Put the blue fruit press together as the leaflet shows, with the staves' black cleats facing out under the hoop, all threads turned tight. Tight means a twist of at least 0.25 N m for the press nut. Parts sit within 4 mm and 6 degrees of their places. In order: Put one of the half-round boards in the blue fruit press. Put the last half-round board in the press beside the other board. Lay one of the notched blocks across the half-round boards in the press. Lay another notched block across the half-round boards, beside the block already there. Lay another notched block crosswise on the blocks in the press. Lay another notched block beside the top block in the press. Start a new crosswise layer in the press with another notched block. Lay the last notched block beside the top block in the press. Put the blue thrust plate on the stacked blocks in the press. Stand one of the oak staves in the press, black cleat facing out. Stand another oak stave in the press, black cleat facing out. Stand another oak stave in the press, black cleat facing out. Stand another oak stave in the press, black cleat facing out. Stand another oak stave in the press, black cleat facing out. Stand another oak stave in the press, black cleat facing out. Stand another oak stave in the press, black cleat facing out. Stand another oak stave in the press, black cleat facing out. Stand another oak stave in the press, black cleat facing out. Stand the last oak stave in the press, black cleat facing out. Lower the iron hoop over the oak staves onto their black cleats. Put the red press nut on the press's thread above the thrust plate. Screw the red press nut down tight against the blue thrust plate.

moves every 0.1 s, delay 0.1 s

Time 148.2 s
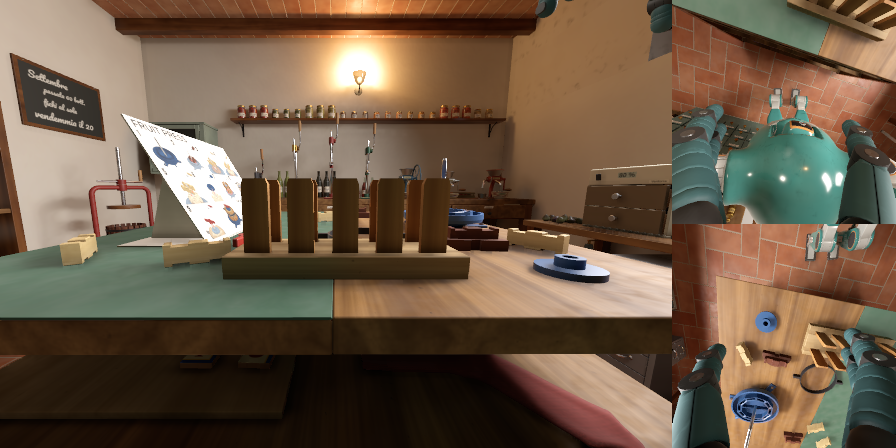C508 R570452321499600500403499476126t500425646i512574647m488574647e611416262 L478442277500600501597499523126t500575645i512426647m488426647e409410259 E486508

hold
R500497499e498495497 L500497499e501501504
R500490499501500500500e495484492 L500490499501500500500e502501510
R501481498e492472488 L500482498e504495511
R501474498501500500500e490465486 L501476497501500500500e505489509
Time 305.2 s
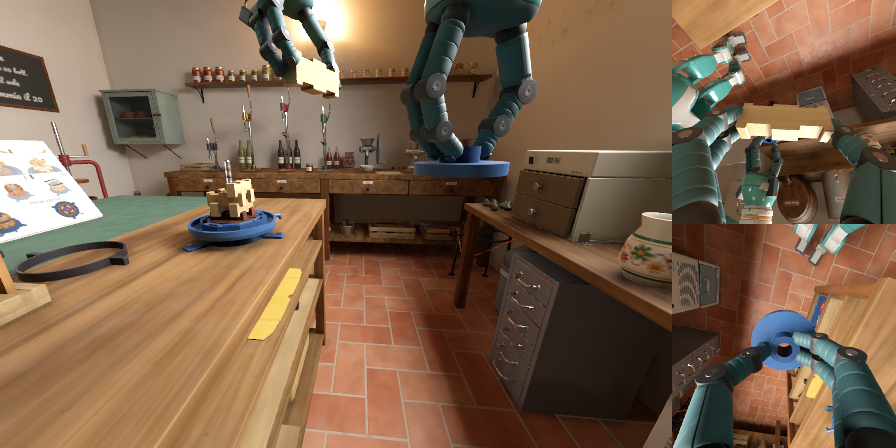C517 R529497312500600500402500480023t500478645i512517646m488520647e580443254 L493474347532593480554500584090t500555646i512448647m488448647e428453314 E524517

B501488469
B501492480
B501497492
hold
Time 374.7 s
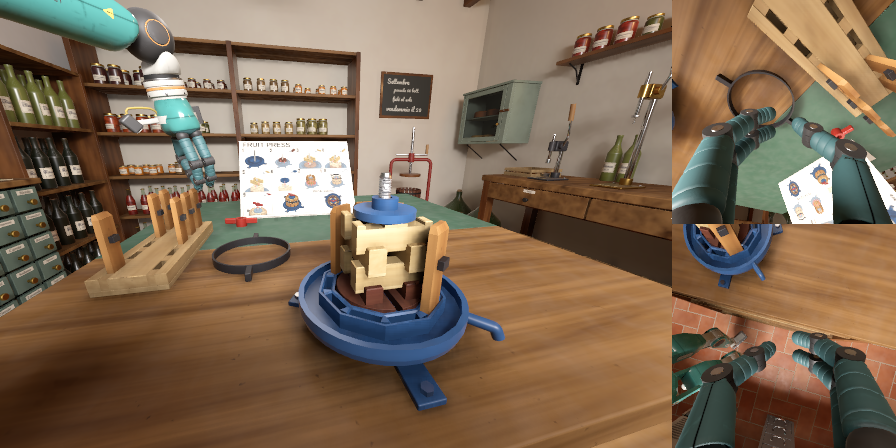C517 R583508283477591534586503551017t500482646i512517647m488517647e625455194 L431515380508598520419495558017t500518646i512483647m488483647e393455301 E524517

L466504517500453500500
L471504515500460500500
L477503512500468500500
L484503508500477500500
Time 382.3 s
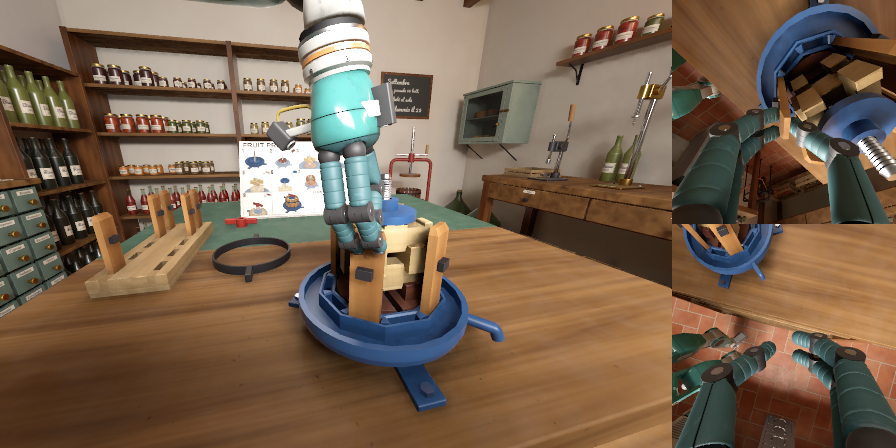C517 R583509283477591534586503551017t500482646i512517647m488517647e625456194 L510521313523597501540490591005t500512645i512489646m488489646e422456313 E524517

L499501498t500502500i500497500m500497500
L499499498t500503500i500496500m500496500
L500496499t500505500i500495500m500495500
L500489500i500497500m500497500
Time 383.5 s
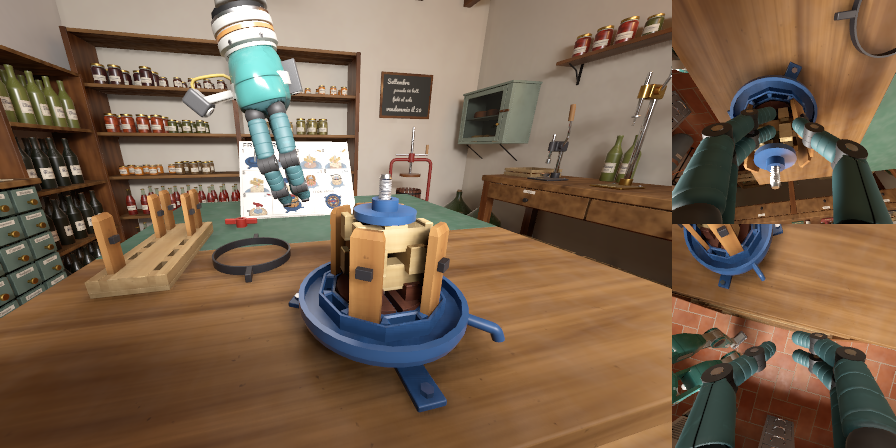C517 R583508283477591534586503551017t500482646i512517647m488517647e625456194 L483512335524596512483492598018t500518646i512483647m488483646e398451303 E524517

L451503543500468497500
L451503544501468497500
L451503543501469497500
L451503542502469498500
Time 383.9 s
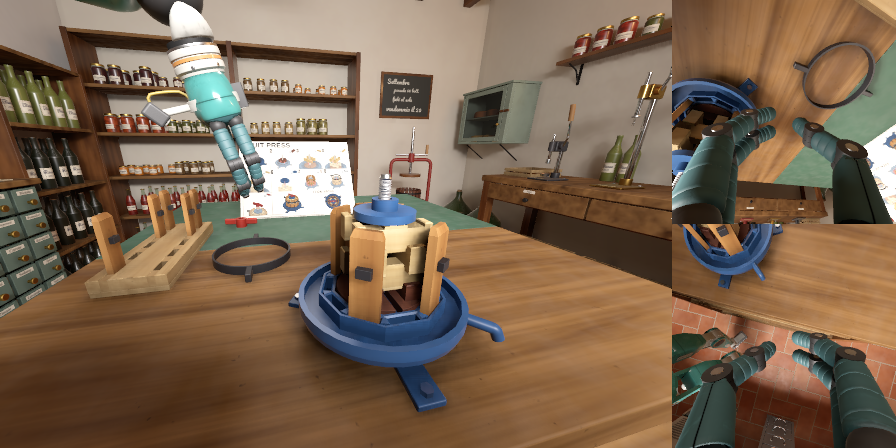C517 R583509283477591534586503551017t500482646i512517647m488517647e625456194 L464513352521595522444493583018t500518646i512483647m488483646e390452298 E524517

L451503543502469498500e494499495
L452503543502469498500
L452502543503469498500
L452502543503469499500
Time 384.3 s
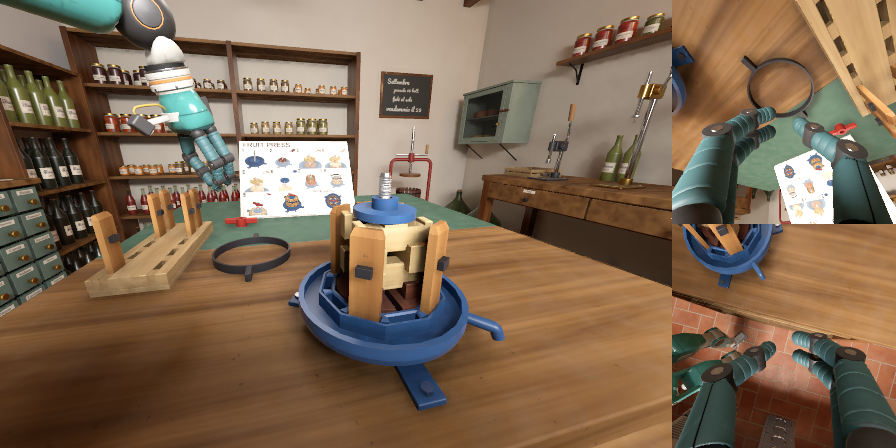C517 R583508283477591534586503551017t500482646i512517647m488517647e625455194 L443514372512594532412495548018t500518646i512483647m488483646e387452295 E524517

L452504543503469499500
L455505541503471499500
L458505538503473499500
L465506532503477500500
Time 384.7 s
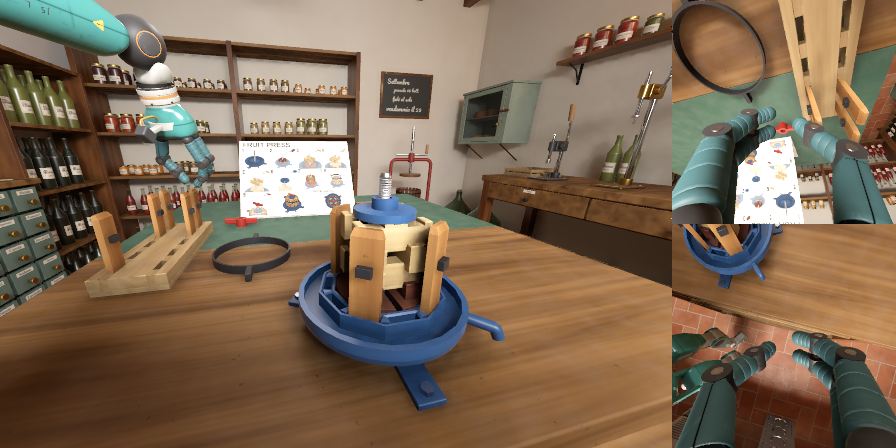C517 R583508283477591534586503551017t500482646i512517647m488517647e625455194 L422515391498593538400497504018t500518646i512483647m488483646e391455299 E524517

L473506526503482501500
L482505518502487501500
L489504511501492500500
L494502506501496500500
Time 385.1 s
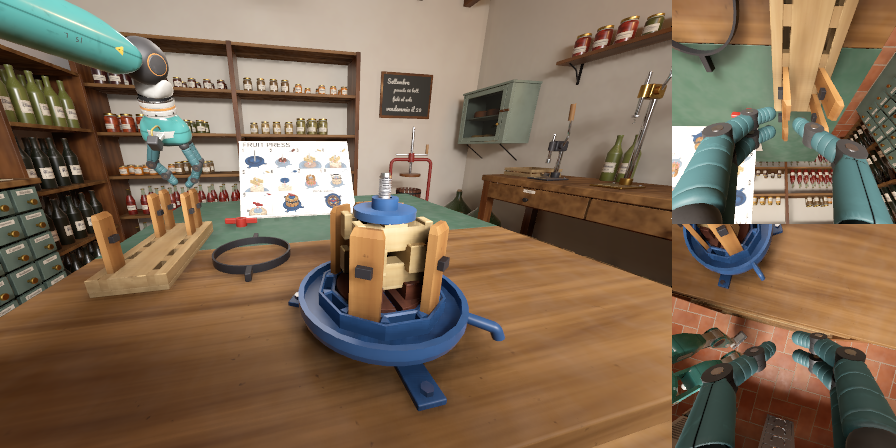C517 R583508283477591534586503551017t500482646i512517647m488517647e625455194 L411517401489592539402497479018t500518646i512483647m488483646e398459305 E524517

hold
hold
hold
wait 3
L500504502
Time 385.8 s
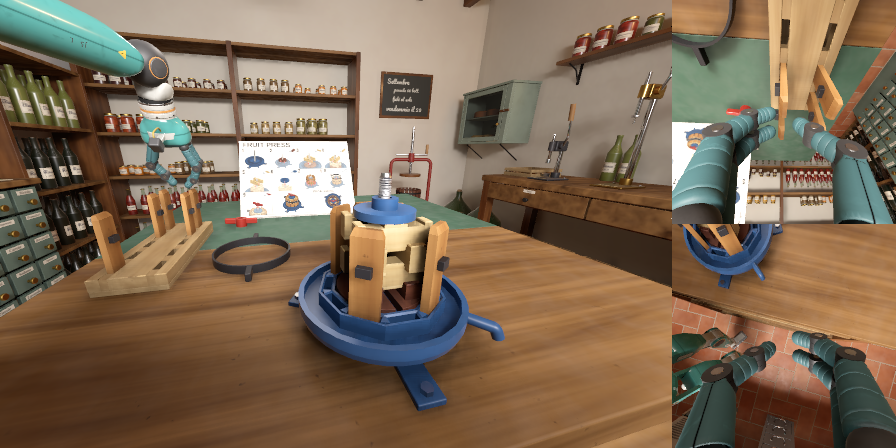C517 R583508283477591534586503551017t500482646i512517647m488517647e625455194 L410518402488591539403497477018t500518646i512483647m488483646e399460306 E524517

L500509503
L501517502
L501521501e502505502
L500519500
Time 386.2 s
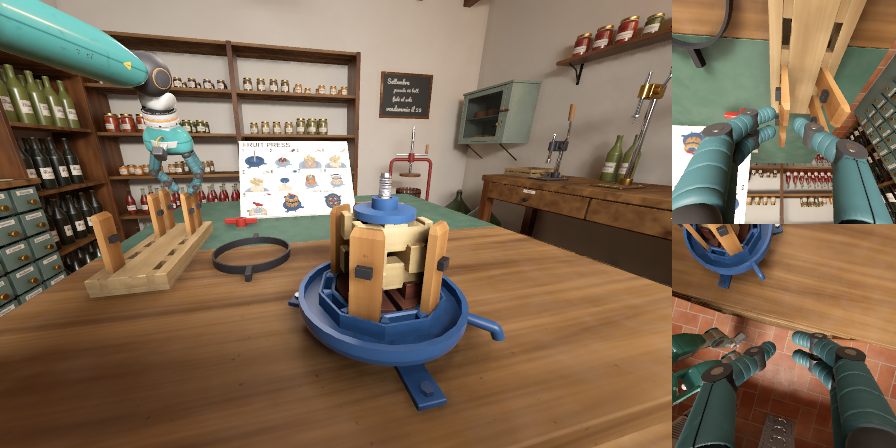C517 R583508283477591534586503551017t500482646i512517647m488517647e625455194 L410524403488591539403497477018t500518646i512483647m488483646e400462307 E524517

L500512500
L500506500
hold
L500500500
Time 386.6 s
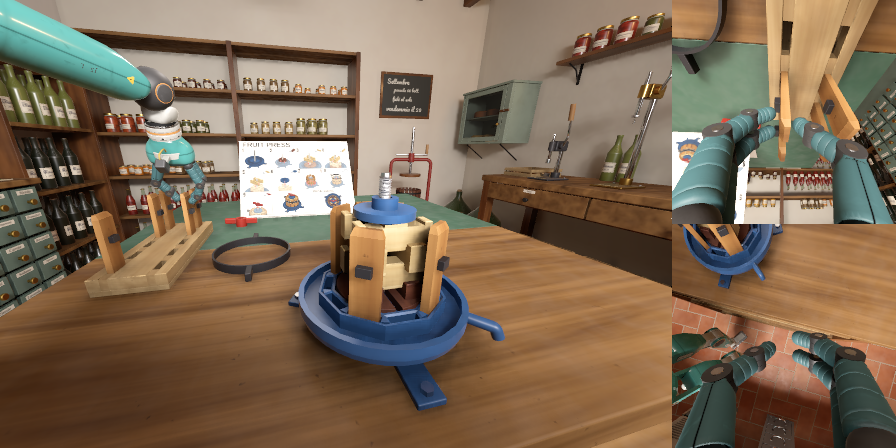C517 R583508283477591534586503551017t500482646i512517647m488517647e625455194 L410528403488591539403497477018t500518646i512483647m488483646e401463307 E524517

hold
Lt500496500i500504500m500504500
Lt500495500i500505500m500505500
L500501500t500495500i500505500
Lt500495500i500505500m500505500
Lt500495500i500505500m500505500
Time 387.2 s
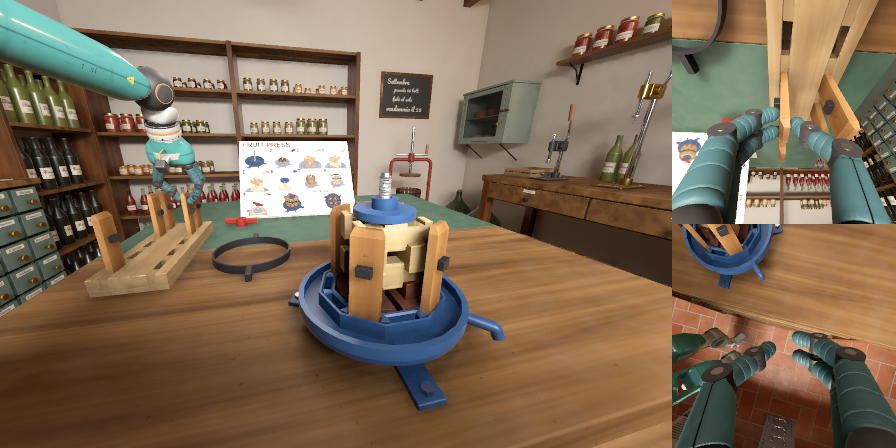C517 R583508283477591534586503551017t500482646i512517647m488517647e625455194 L410528403488591539403497477009t500514646i512488647m488488647e401464307 E524517

Lt500499500i500501500m500501500
Lt500494497i500504498m500504498
Lt500488494i500508496m500508496
Lt500484492i500512495m500511495
Lt500486493
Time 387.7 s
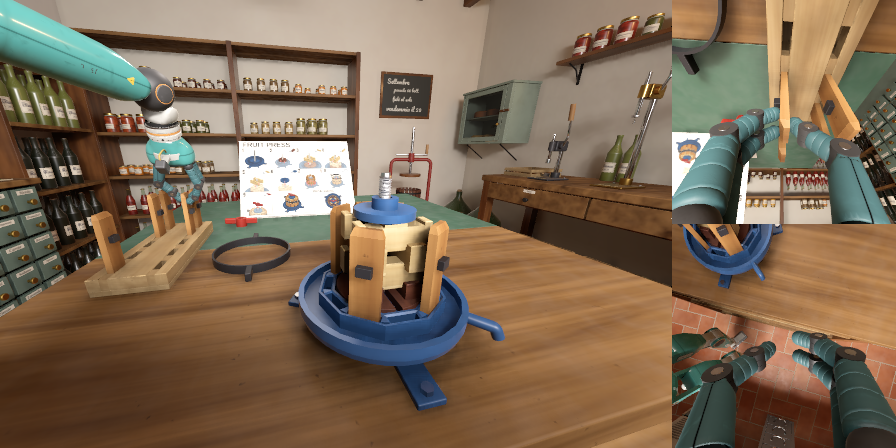C517 R583508283477591534586503551017t500482646i512517647m488517647e625455194 L410528403488591539403497477005t500512645i512489647m488489646e401464307 E524517

Lt500486493i500512495m500511495
hold
L500498500
L500492500
L500484500
L501479499
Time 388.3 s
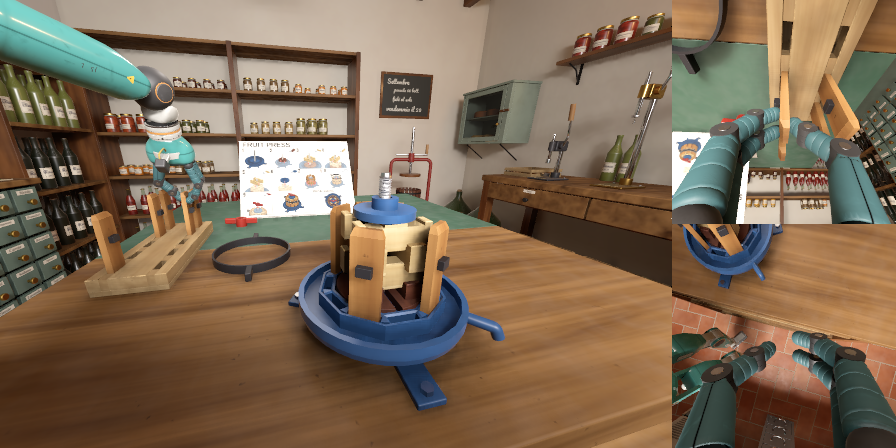C517 R583508283477591534586503551017t500482646i512517647m488517647e625455194 L410526403488591539403497477005t500511645i512489646m488490646e400462307 E524517

L503478496500503500500
L514480486500514500500
L526484474500526499500
L536489463500536499500
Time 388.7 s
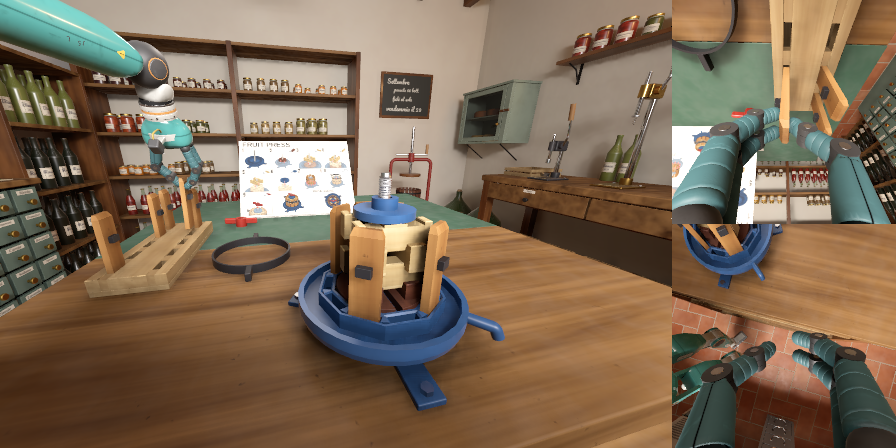C517 R583508283477591534586503551017t500482646i512517647m488517647e625455194 L413518400492591540401497486005t500511645i512489646m488490646e397458304 E524517

L543493456499543499500
L547496454499546499500
L547497455499546498500
L547497455498546499500
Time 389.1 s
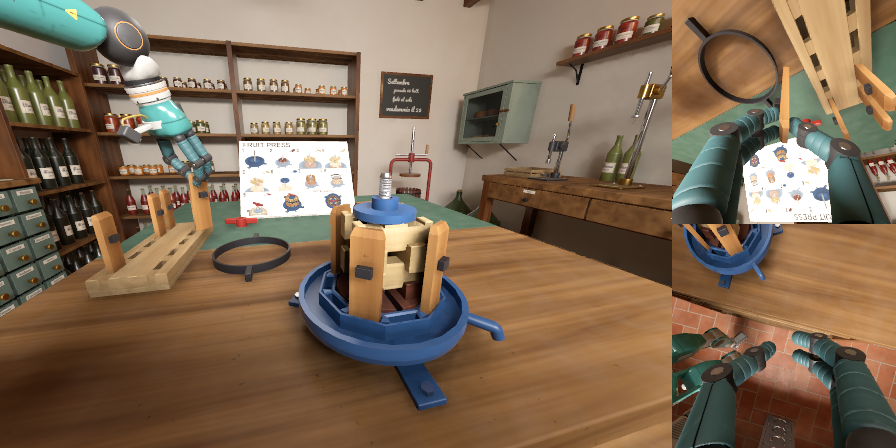C517 R583508283477591534586503551017t500482646i512517647m488517647e625455194 L431514382516591538410497545005t500511645i512489646m488489646e385454294 E524517

L547496455498547499500
L548497455498547499500e504498503
L549497455498546498500
L549497456498546499500
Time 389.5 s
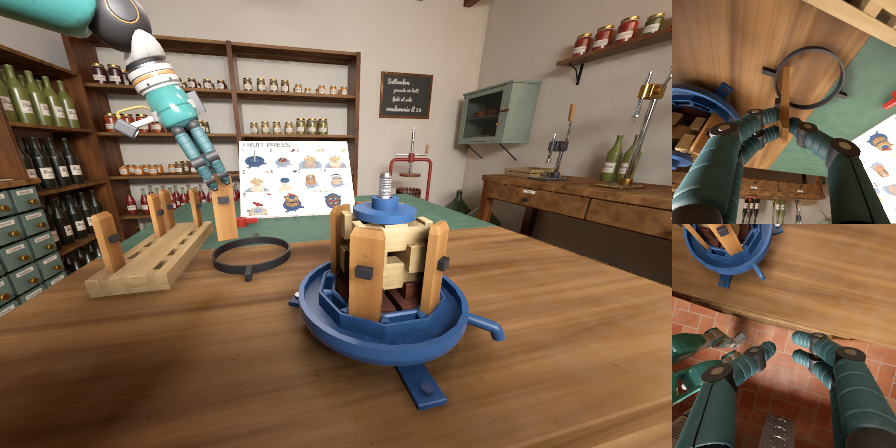C517 R583508283477591534586503551017t500482646i512517647m488517647e625455194 L452513361536592517460499592005t500511645i512489646m488489646e383454293 E524517

L548498456499546499500
L548498457499545499500
L547498457499545500500
L545499460499542500500
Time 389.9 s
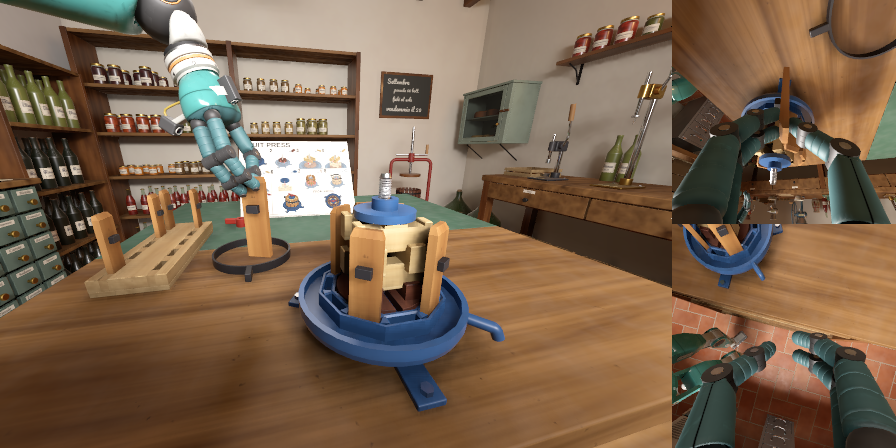C517 R583508283477591534586503551017t500482646i512517647m488517647e625456194 L473512341539591489527500596005t500511645i512489646m488489646e392456300 E524517

L541500465499537500500e538504522
L534501472499530500500e535502517
L528501477499524500500
L519502484499516500500
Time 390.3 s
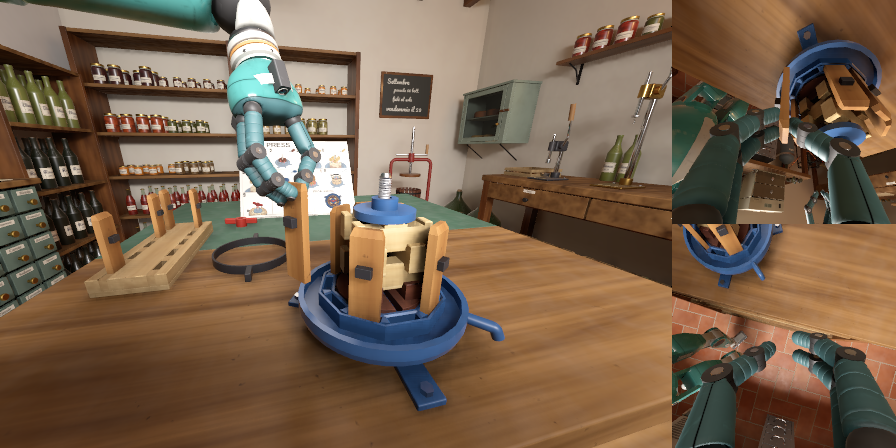C517 R583508283477591534586503551017t500482646i512517647m488517647e625455194 L490512325526592469575501567005t500511645i512489646m488489646e407458309 E524517

L512503490499510500500
L506501495500505500500
hold
hold
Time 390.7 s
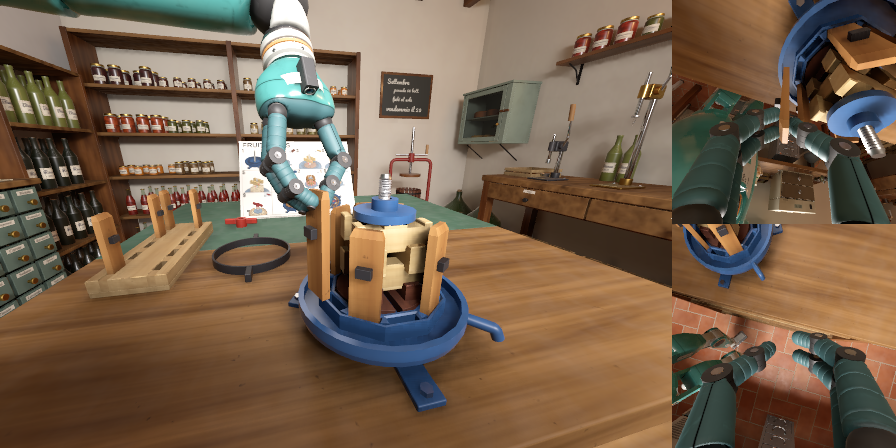C517 R583509283477591534586503551017t500482646i512517647m488517647e625456194 L496512319520591464585502552005t500511645i512489646m488489646e414460312 E524517

L500500500500500500500
hold
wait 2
L505501503501501500500
L510503505501502500500
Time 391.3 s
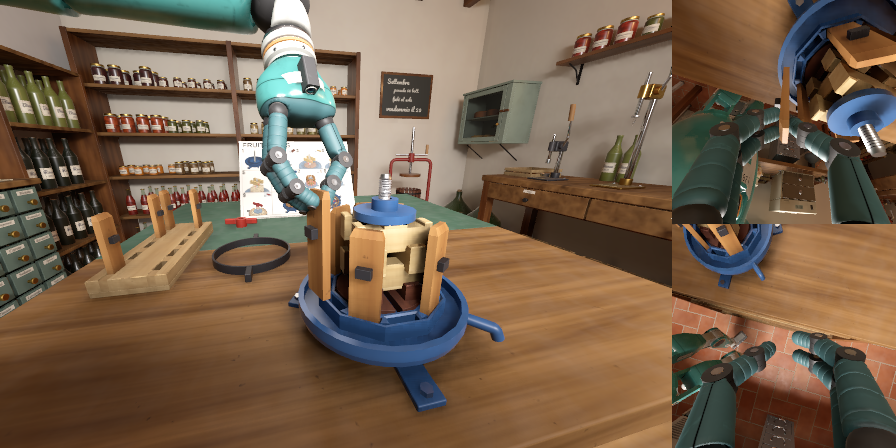C517 R583508283477591534586503551017t500482646i512517647m488517647e625456194 L496512319519591464585502552005t500511645i512489646m488489646e415460312 E524517

L512503507501502500500
L511504507502502499500
L506508504
L501512501
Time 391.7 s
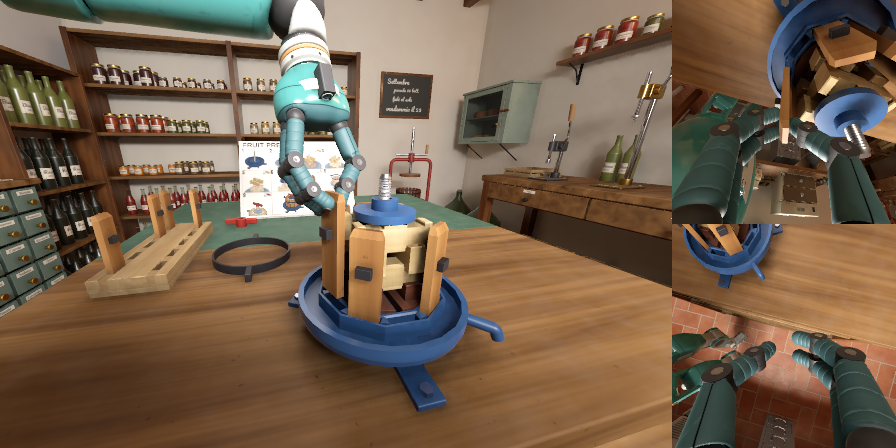C517 R583509283477591534586503551017t500482646i512517647m488517647e625456194 L500514322519592466587501549005t500511645i512489646m488489646e419461314 E524517

L499514500501500499500
L499514499502500497500
L499512499504500494500
L498510499505500491500
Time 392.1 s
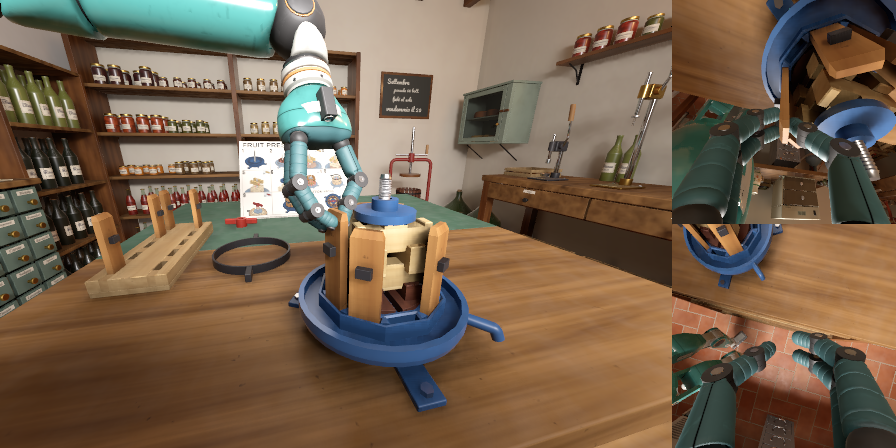C517 R583508283477591534586503551017t500482646i512517647m488517647e625456194 L501520322521592467587498549005t500511645i512489646m488490646e418463314 E524517

L498506499504500493500
hold
hold
L501501501
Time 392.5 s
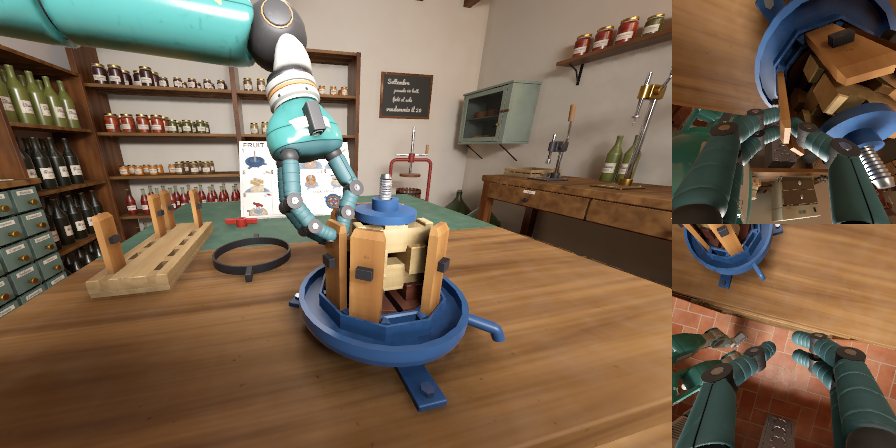C517 R583508283477591534586503551017t500482646i512517647m488517647e625456194 L500522322529592472586488549005t500512645i512489646m488490646e413465312 E524517

hold
hold
Lt500489496i500510496m500507497
L499500499t500496499i500503499m500503499
Lt500501500i500499500m500499500
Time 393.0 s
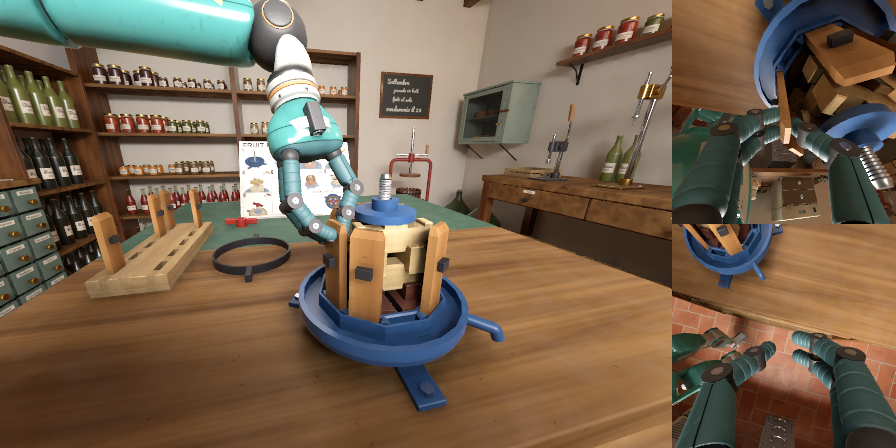C517 R583508283477591534586503551017t500482646i512517647m488517647e625456194 L501522322529592472586488549005t500512645i512489646m488490646e413465312 E524517

L498500499t500502499i500498500m500498500
L498499499t500503499i500496500m500497500
L499496499t500503500i500496500m500496500
L500489500
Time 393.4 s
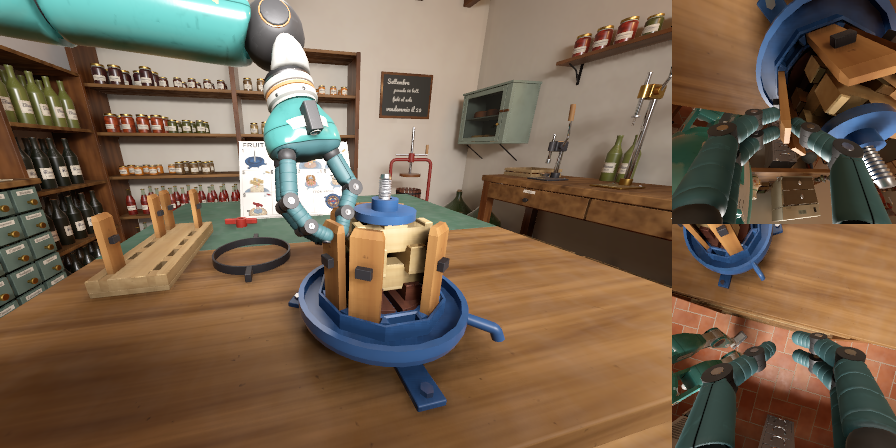C517 R583509283477591534586503551017t500482646i512517647m488517647e625456194 L500522322529592472586488549011t500515645i512487646m488488646e412464312 E524517

L498483502500498500500t500502500i500497500m500497500
L486481509500489500500m500498501
L472484518499479501500t500501500m500498501
L458490527499469501500
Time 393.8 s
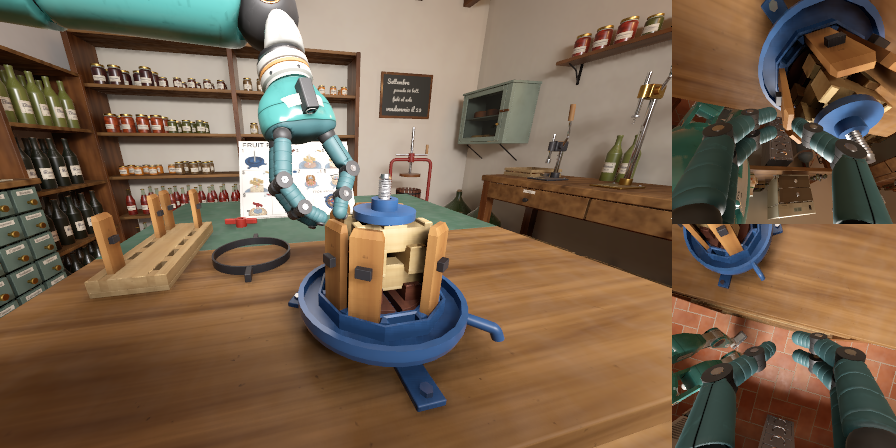C517 R583508283477591534586503551017t500482646i512517647m488517647e625456194 L497516323531592474583488554016t500517645i512484646m488485646e409462310 E524517

L449497534499462501500
L445500536499459500500e459488472
L447501535499459500500e465488472
L447500536499459501500
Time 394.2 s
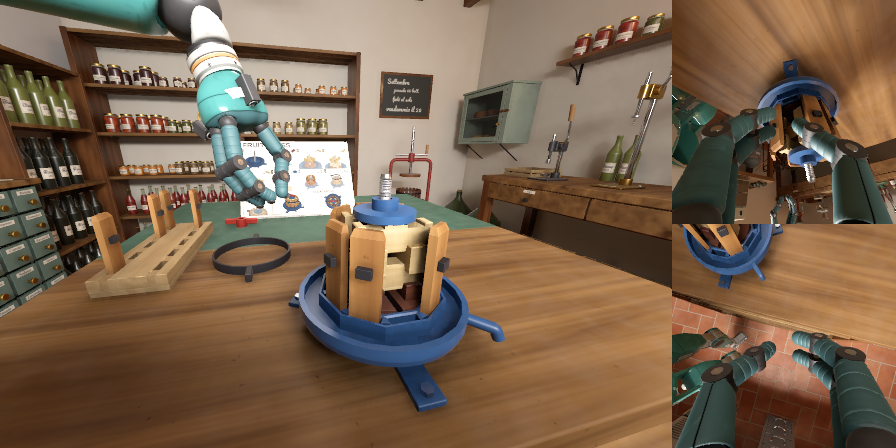C517 R583508283477591534586503551017t500482646i512517647m488517647e625456194 L477513338539591491543490590017t500518645i512483646m488484647e392457300 E524517

L446501537499459501500
L446502536499459500500
L446502536499458500500
L447501537499458500500
